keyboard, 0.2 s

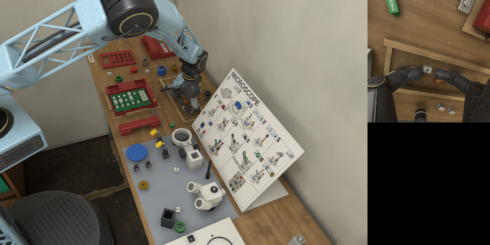R 45 915 971, -8 99 10, -62 -13 77, 19, tips 0 -22 158, 30 125 157, 0 20 160, -30 124 157. Base. Camera 933, 4 72 69, 100 -5 0

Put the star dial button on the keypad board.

> f6
